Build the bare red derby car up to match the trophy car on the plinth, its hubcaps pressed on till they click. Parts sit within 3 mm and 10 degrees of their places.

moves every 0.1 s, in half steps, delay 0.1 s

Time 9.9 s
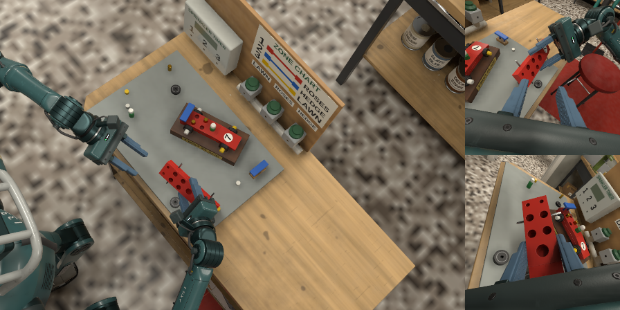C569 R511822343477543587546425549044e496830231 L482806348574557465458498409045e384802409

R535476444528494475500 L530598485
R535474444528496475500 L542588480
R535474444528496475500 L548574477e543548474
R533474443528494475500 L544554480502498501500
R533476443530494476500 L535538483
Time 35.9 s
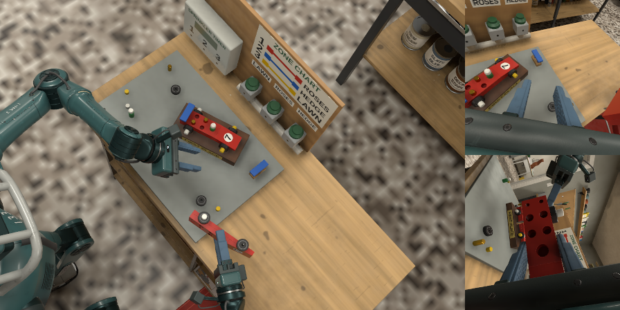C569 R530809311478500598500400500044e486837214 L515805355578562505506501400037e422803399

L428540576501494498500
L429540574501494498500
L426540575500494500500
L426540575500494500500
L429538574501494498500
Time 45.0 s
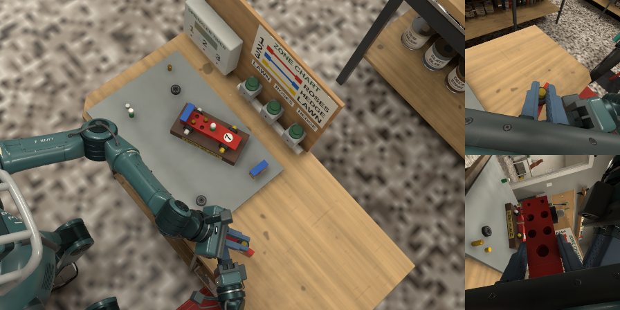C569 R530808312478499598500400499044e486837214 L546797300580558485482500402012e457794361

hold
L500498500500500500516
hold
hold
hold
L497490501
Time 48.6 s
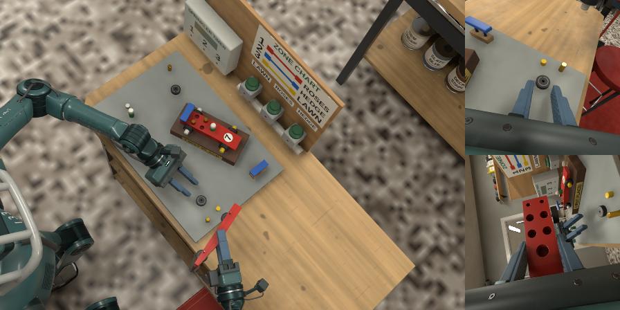C569 R530808312478500598500600500044e496817198 L515837343570558457448500415028e409817398

L516508488500500500517
L531516474
L538528471
L536534474
L521536484
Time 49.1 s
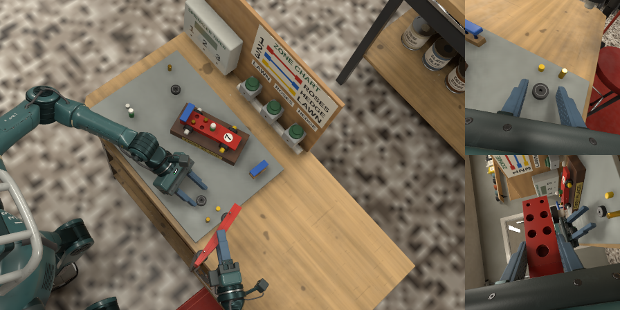C569 R530809312478500598500600500044e496817198 L522841338570558457448500415045e414819394

L507532495
L500520500
hold
L500502500
L500502500500500500500
L500502500500500500460
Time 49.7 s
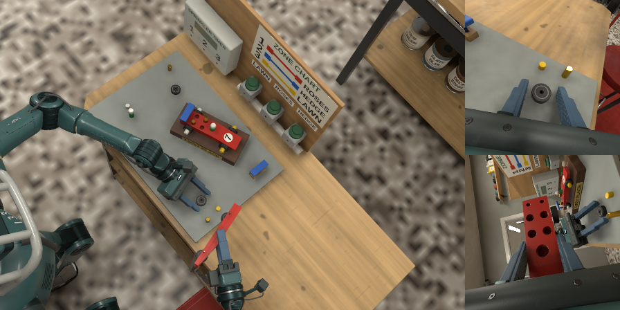C569 R530809312478500598500600500044e496817198 L524846337570557457448500415045e416822391

L500498500500500500460
L500496500500500500460
L500494500500500500467
hold
hold
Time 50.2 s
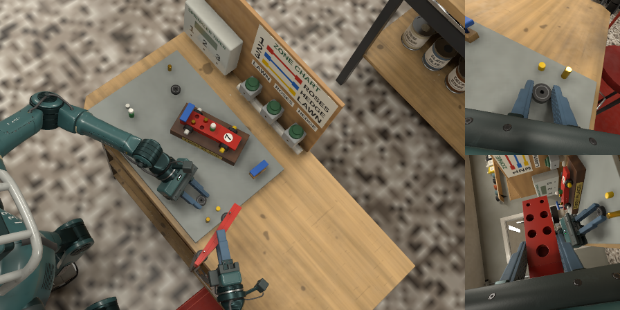C569 R530809312478500598500600500044e496817198 L524845337570557457448500415029e416822391

L500496500
L500478500
L502456501
L503438499
L503424495
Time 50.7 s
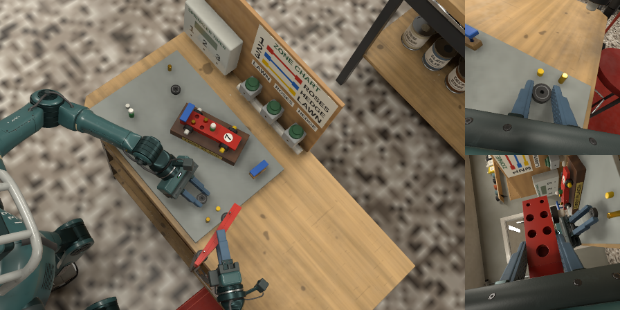C569 R530809312478500598500600500044e496817198 L524839337570557458448500415029e417820392

L507418488
L512418479
L518418473
L521418468500502500500
L522420466
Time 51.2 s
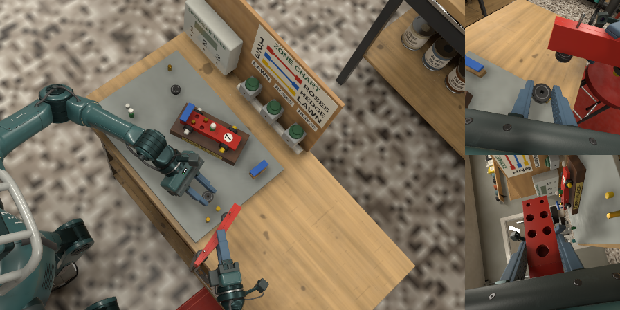C569 R530809312478500598500600500044e496817198 L527818332570558458448500415029e425812392

L522420466
L522420466
L521422468
L522424466
L525436466
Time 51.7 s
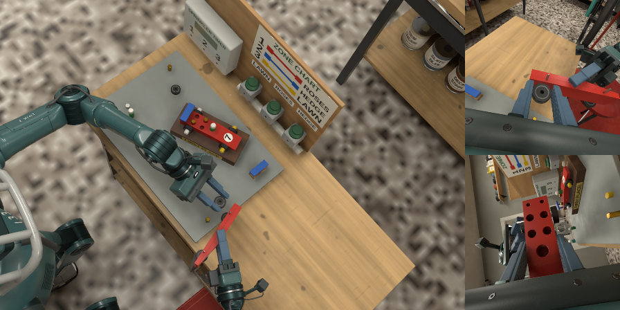C569 R530809312478500598500600500044e496817198 L532796323570558457447501415029e438801387

L525470473499500497500
L523502481
L515512490
R500500500
hold
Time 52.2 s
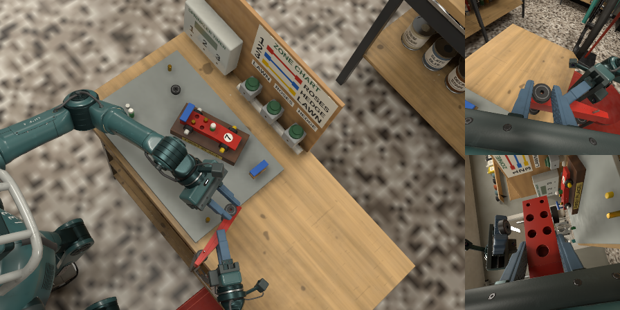C569 R530809312478500598500600500044e496817198 L538792318570557457447501415029e445796381

hold
L502502501
L502508501501502503500
L502512501
L500512500
L502512501
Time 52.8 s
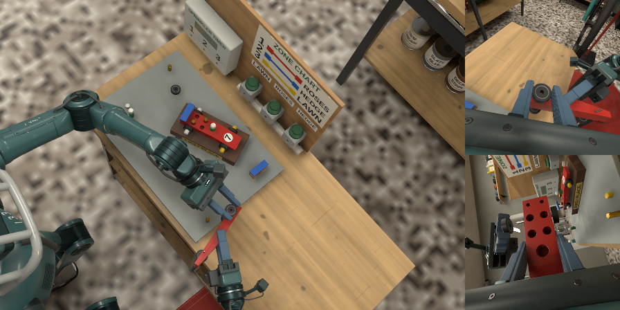C569 R530809312478500598500600500044e496817198 L538793318569558457447501415029e445796381

L502510501499498502500
L502510501
L500510500
L500512500
L500512500
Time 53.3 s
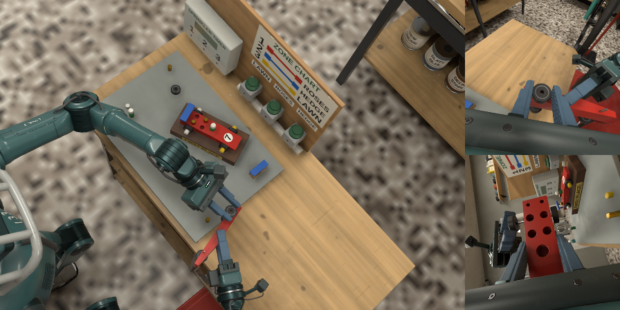C569 R530809312478500598500600500044e496817198 L538796318569558457447500415029e445798381

L500512500
L500512500
L500512500
L500512500
L500510500
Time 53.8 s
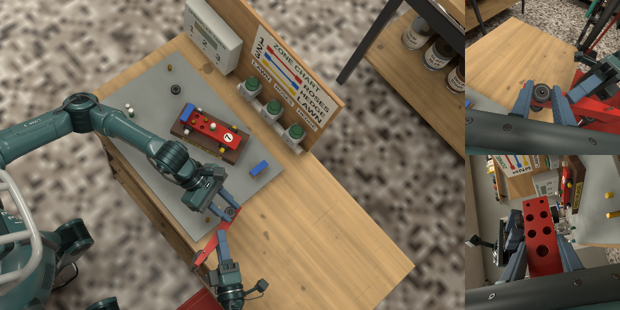C569 R530809312478500598500600500044e496817198 L538800318569558457447500415029e444800381

L500506500
hold
hold
L498500499500500500516
hold
hold
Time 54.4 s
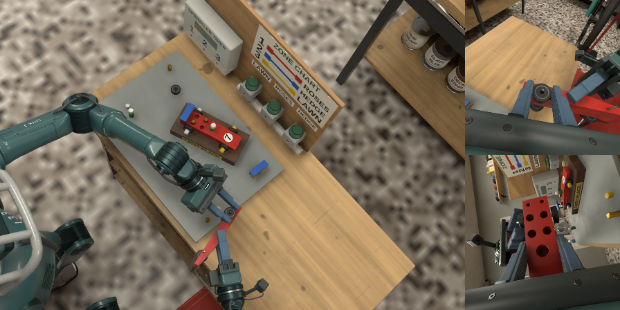C569 R530809312478500598500600500044e496817198 L538801318569558457447500415032e444800381

hold
hold
L489496507
L473490519
L455490534
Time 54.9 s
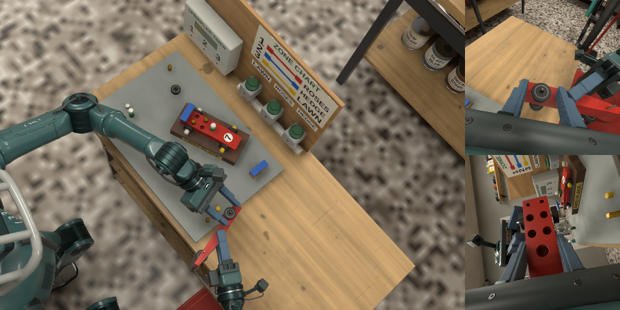C569 R530809312478500598500600500044e496817198 L537800318569558457447500415045e443800382

L443496546500496500500
L437510561500490500500
L434526573500484500500
L433536579500480500500
L432538581502480501500
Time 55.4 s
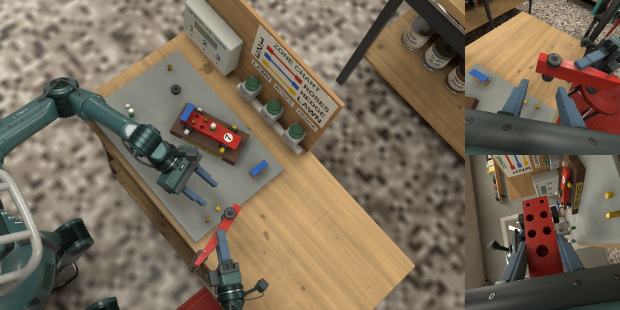C569 R530809312478500598500600500044e496817198 L522802332572558462453500412045e429804394

L432538581502480501500
L431540583500480500500e396504539
L429540582499480502500e392496534
L431538583502480501500e389490528
L432538581502482501500
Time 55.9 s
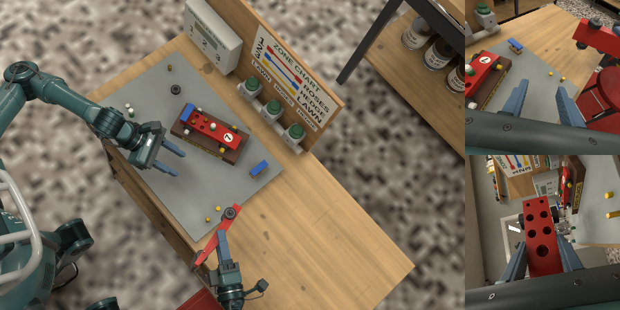C569 R530809312478500598500600500044e496817198 L504812354578558476471500404045e401807405

L432538581502482501500
L430538580500480500500
L430538580500480500500
L430538580502480501500
L431538583502480501500
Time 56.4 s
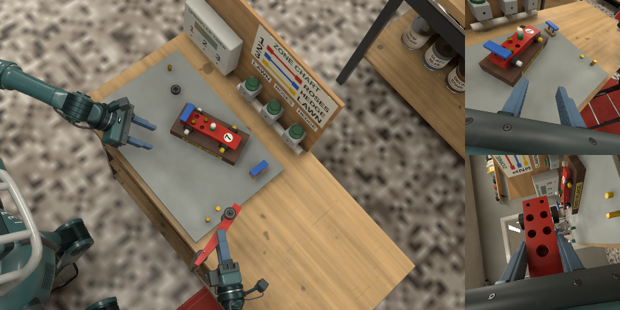C569 R530809312478500598500600500044e496817198 L485822376581558491489500401045e371799408

L431538583500480500500
L429538582500480500500
L432536576501482503500
L437534572501482503500
L449528560500486500500
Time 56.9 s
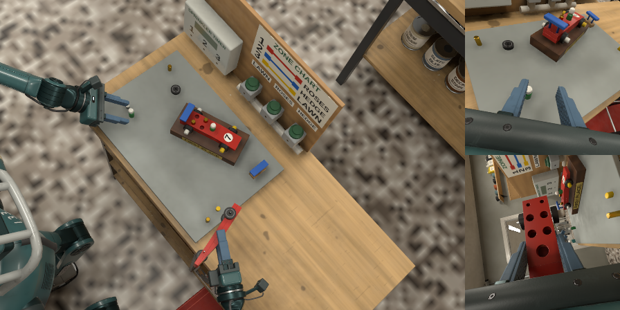C569 R530809312478500598500600500044e496817198 L467833397581559506507500400045e352776405

L463520543500490500500
L478512526
L491506511500496500500
hold
hold
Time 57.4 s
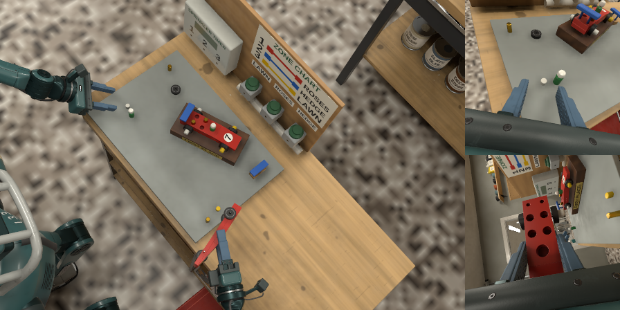C569 R530809312478500598500600500044e496817198 L458838408580559512515500401045e348769402

L503500499502500501477
L521506500
L538516502
L547526502
L543534502
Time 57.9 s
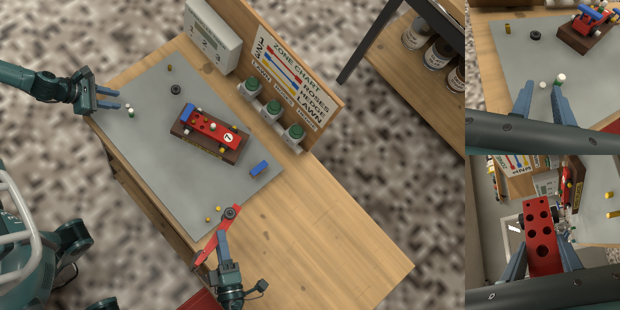C569 R530809312478500598500600500044e496817198 L462839408580559513516500401024e351774404

L527534502
L510530503
L502520501
hold
hold
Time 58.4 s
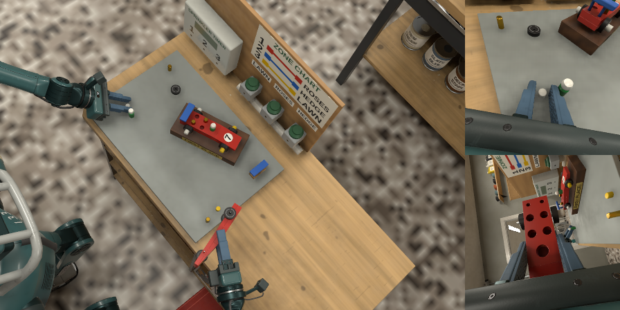C569 R530809312478500598500600500044e496817198 L469847408580559513516501401022e355785406

L500500500
L500500500500500500478
L500498500
hold
hold
hold
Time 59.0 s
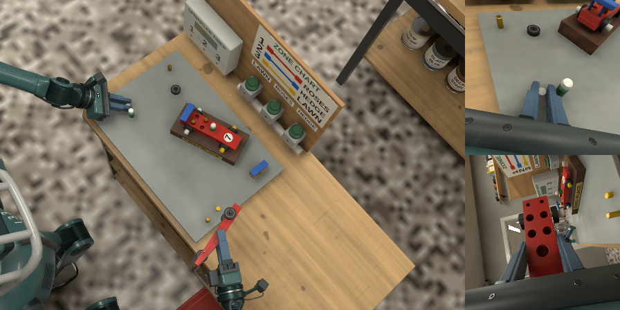C569 R530809312478500598500600500044e496817198 L469847408580559513516501401012e355785406

hold
L500496500
L500476500
L501452498
L505432496
L512420488498504499500
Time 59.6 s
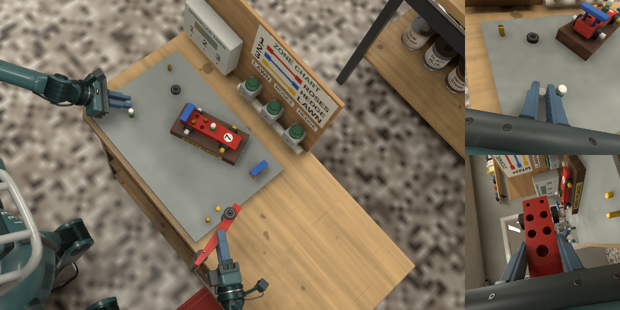C569 R530809312478500598500600500044e496817198 L469840408580559513516501401012e354783406

L527424465498508499500
L544430445500512500500
L555440430500516500500
L559444423500518500500e563558516
L560448421498518499500
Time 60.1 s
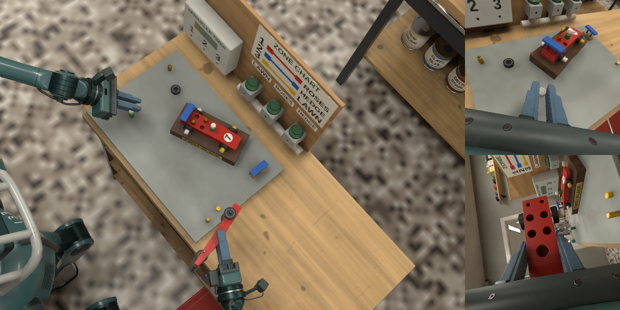C569 R530809312478500598500600500044e496817198 L479821395581559505505500400012e359786407

L560452421498518499500
L560460421498518499500
L561464422500518500500
L559468423500518500500
L558468425500518500500
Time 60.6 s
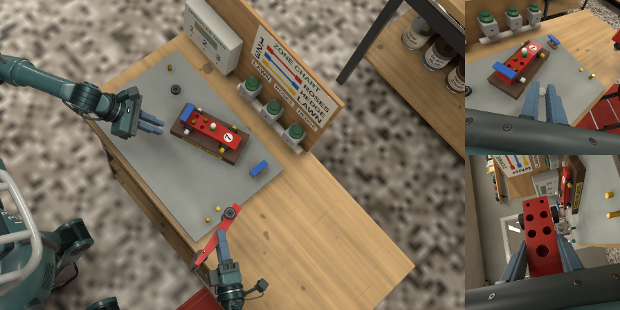C569 R530809312478500598500600500044e496818198 L495809374580559491488500401012e383800409

L556472424498518499500e591508486
L558474425498518499500
L556476428500518500500
L554476427500518500500
L555474426498516499500
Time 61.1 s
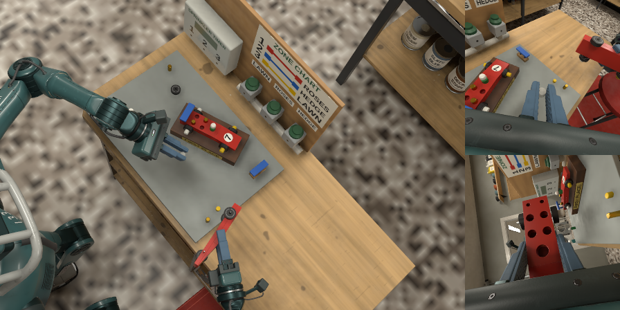C569 R530809312478500598500600500044e496817198 L510802354577559477472500404012e408803405

L555476426498516499500
L555476426500516500500
L554476427500518500500
L554474427498518499500
L554476427498516499500
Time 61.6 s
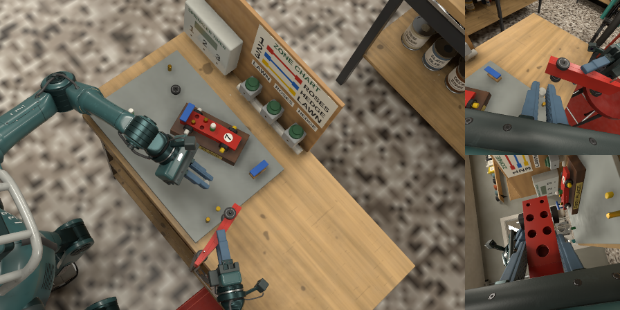C569 R530809312478500598500600500044e496817198 L525796334572560465457500410012e430800395

L553482429500516500500
L549488436501514498500
L541502454499508497500
L529516473
L515514490
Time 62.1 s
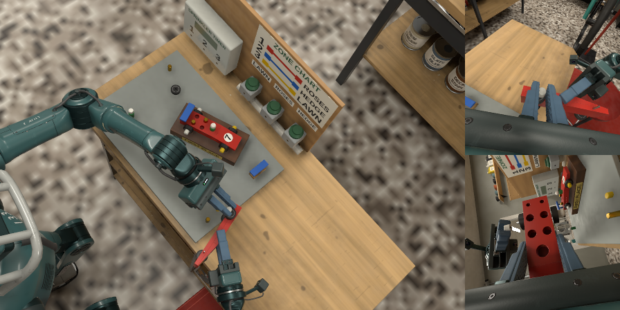C569 R530809312478500598500600500044e496817198 L537793318568559457447500415012e445795382

L504506498500500500500
hold
hold
L500508504
L498514508
L496518507
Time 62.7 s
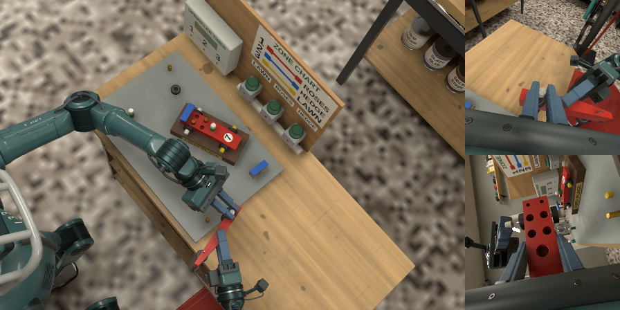C569 R530809312478500598500600500044e496817198 L538795317568559457447500415012e445796381

L499516502
hold
L500502500
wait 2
L500508500
L500516500
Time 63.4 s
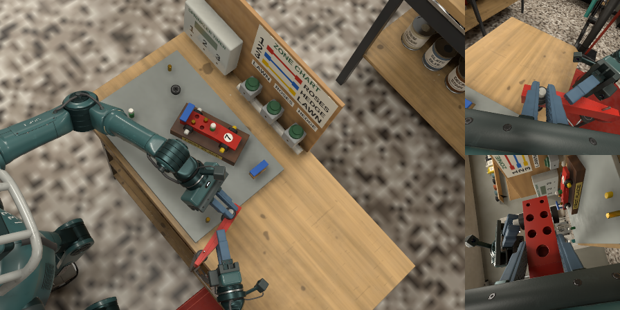C569 R530809312478500598500600500044e496817198 L538798318568559457447500415012e444798381

L500520500
L500522500
L498526499
L498528499
hold
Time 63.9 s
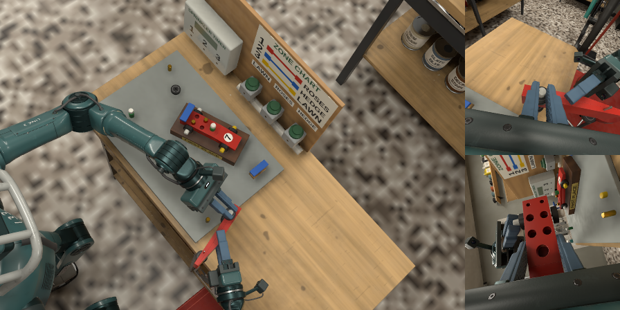C569 R530810311478503598499600497044e496817197 L538800318569557456447500415012e443800382

L500520500
L500510500
L500500500
L500494500
L500492500
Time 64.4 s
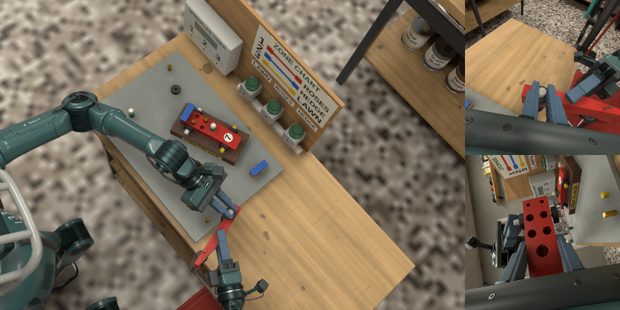C569 R530809311478503598500600497044e496816197 L538799318569558456447500415012e444799382

L500496500
hold
L500500500
hold
L500500500500500500533
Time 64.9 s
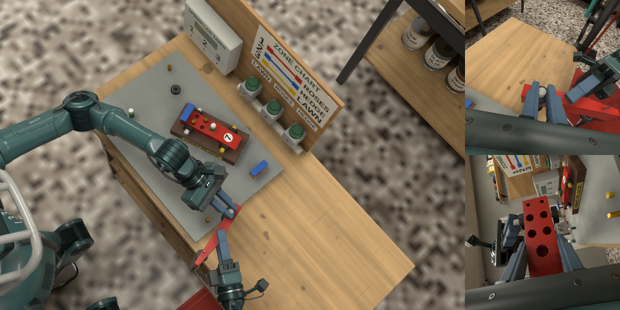C569 R530808312478500598500600500044e496817198 L538798318568559457447500415012e444798381

hold
hold
hold
hold
hold
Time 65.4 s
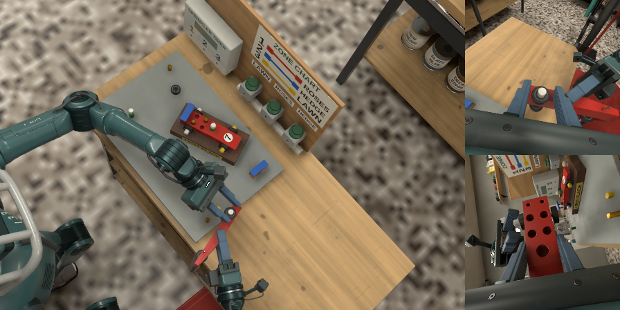C569 R530808312478500598500600500044e496817198 L538798318568559457447500415040e444798381

L497498501
L482492511
L468488523
L455492541500498500500
L451498557500494500500
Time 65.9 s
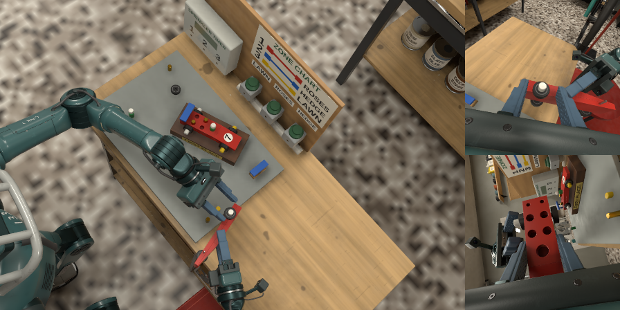C569 R530809312478500598500600500044e496817198 L534796321568559457447500415045e442798384

L454512575500488500500
L461526591500484500500
L463534599500482500500
L463534596500482500500
L461532598500482500500
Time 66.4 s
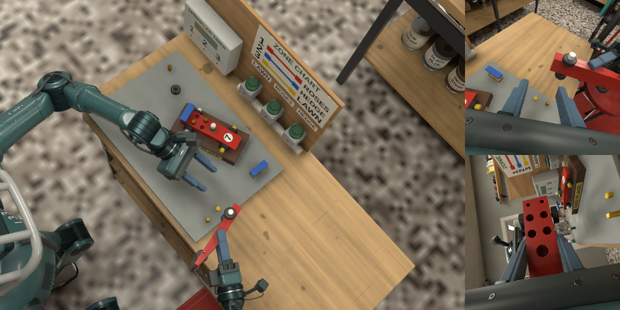C569 R530809312478500598500600500044e496817198 L523800342573559465457500410045e425802397

L461532598500482500500
L463532599502482501500
L463534599502482501500
L461536598501482498500
L461538598501482498500
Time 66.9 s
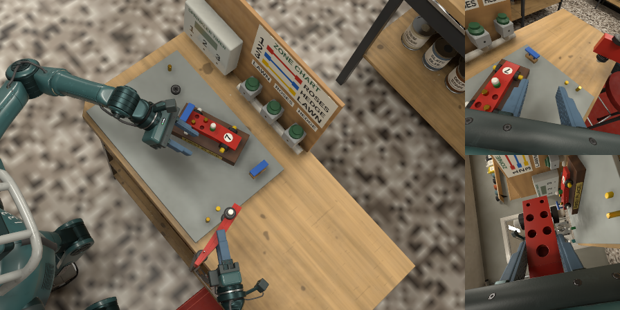C569 R530809312478500598500600500044e496817198 L513809368578559478473500404045e404805405

L463540596500482500500
L462542593500482500500
L462546593500482500500
L463548592500482500500
L465552593500484500500
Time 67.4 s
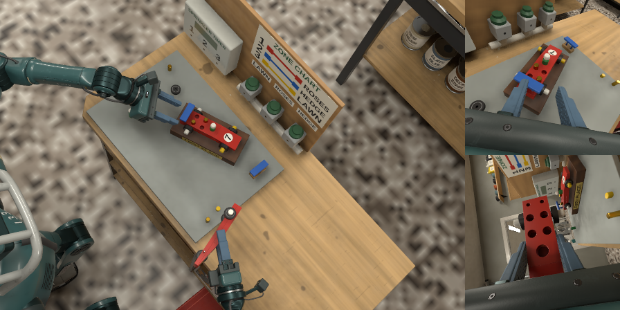C569 R530809312478500598500600500044e496817198 L503820393581558491489500401045e385804408

L464552590502484501500
L465552584503484499500
L471548573501486498500e472488500
L477538556500490500500
L485524538500492500500
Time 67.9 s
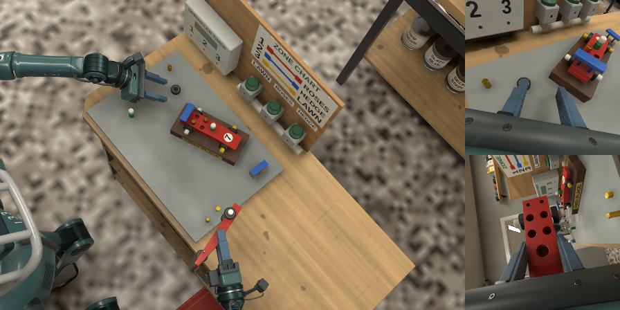C569 R530809312478500598500600500044e496817198 L494834416582557503503500400045e374801408

L492514518
hold
L500502500
hold
L500500500
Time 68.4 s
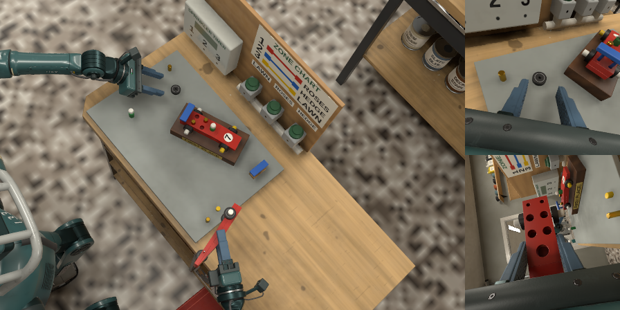C569 R530809312478500598500600500044e496817198 L492838421582557506507500400045e372801408

hold
L508502502
L521506503
L536512505
L546516508
L544522507
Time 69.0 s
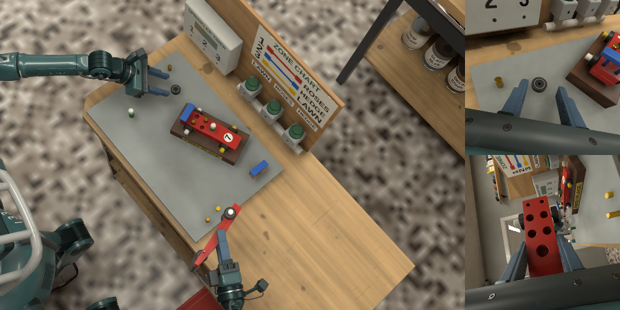C569 R530809312478500598500600500044e496817198 L498839422582557505507500400045e377804408

L532530505
L519532504
L508528502
L502518501
hold
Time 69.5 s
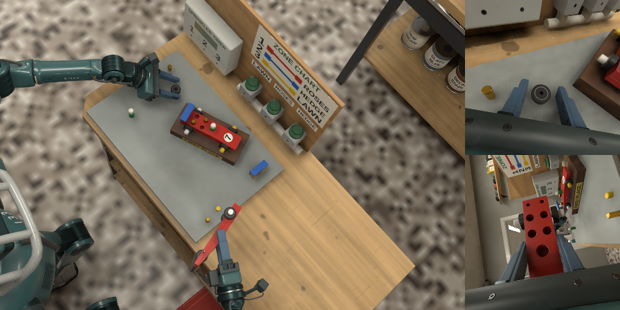C569 R530809312478500598500600500044e496817198 L504846423582557505507500400045e385809406

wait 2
L500500500500500500460
L501496498500500500460
L500496500500500500460
L500496500500500500465
hold
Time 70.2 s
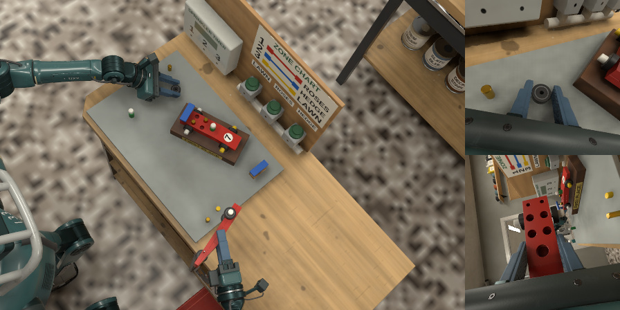C569 R530809312478500598500600500044e496817198 L504846423582557505507500400030e385810406

L500496500
L501478498
L498458492
L491444467500504500500
L486438441500510500500
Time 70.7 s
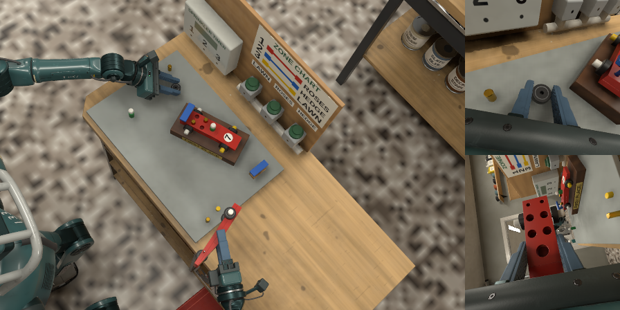C569 R530809312478500598500600500044e496817198 L504841423582557506507500400029e384808406

L483436423500512500500
L482438416500514500500
L485442410499514502500
L491448409499514502500
L498454408500514500500
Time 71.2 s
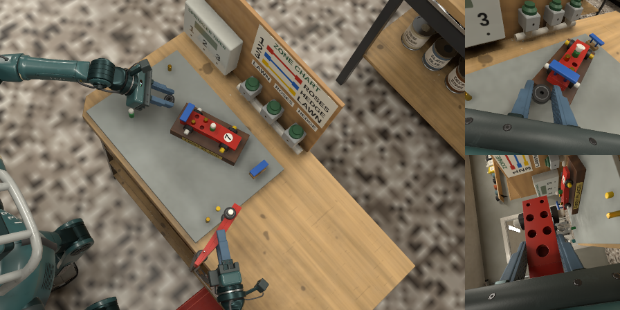C569 R530809312478500598500600500044e496817198 L499825403582558497497500400029e379802408

L504456410498514499500
L508460410498512499500
L513466410500512500500
L516470410500512500500
L519472412499512502500e559506495
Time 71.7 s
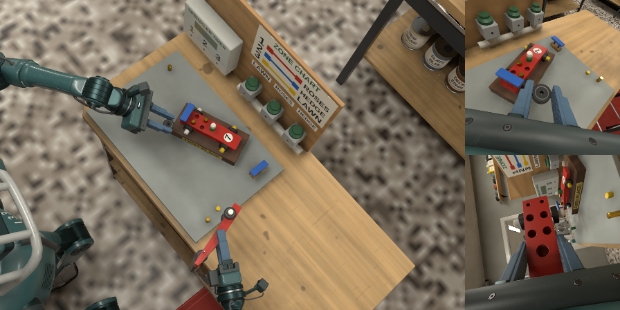C569 R530809312478500598500600500044e496817198 L500814379581557488485500401029e386804408

L520474414499510502500
L521476417500510500500
L522476415498510499500
L522476415498510499500
L522478415500510500500
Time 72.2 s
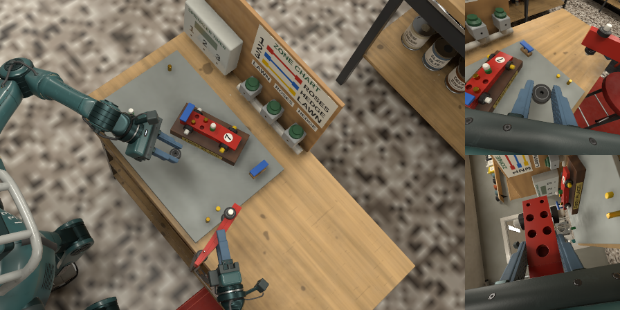C569 R530809312478500598500600500044e496817198 L505807356579558480475500403029e404806405

L522476415500510500500
L522476415500510500500
L522476415500510500500
L521478417498510499500
L521476417498510499500
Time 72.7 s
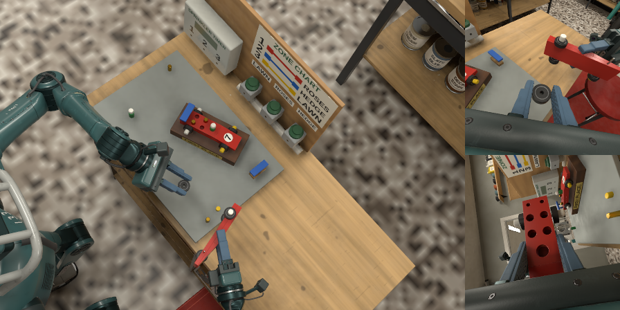C569 R530809312478500598500600500044e496817198 L511801333577558473467500406029e424805397

L522476415500510500500
L522476415500510500500
L521476417500510500500
L520476419498510499500
L521482420498510499500
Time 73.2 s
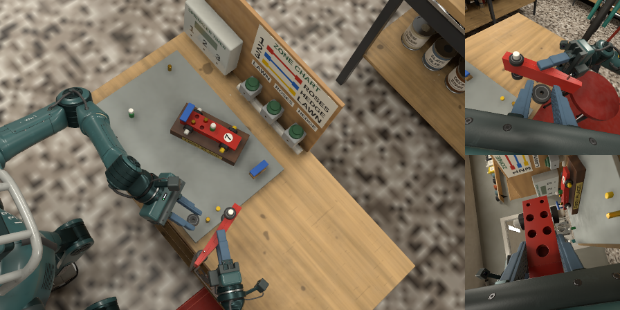C569 R530809312478500598500600500044e496817198 L516794310574558466458500409029e441801384

L524490426500510500500
L525502450
L522514471
L513514489
hold
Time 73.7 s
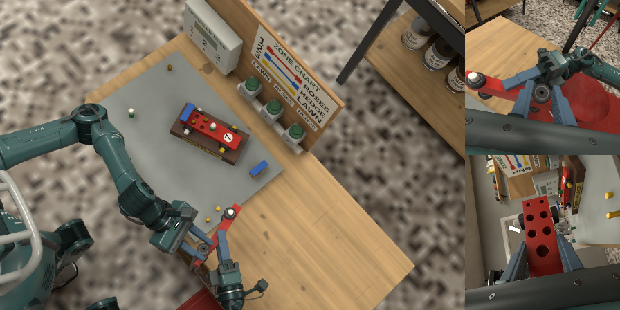C569 R530809312478500598500600500044e496817198 L522793294572558461452500412029e450799373

hold
hold
L499502502
L499506502
L499510502
L499512502
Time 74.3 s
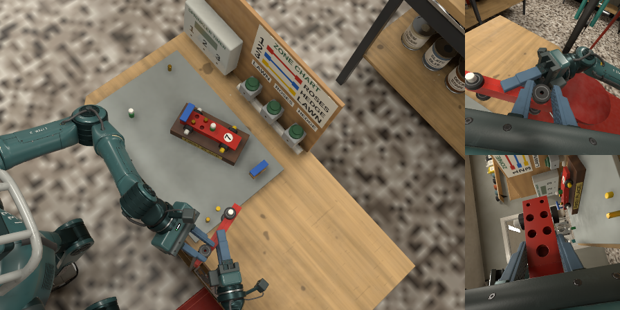C569 R530809312478500598500600500044e496817198 L523795294572558461453500412029e450800373

L499512502
L499512502
L500512500
L500512500
L500512500
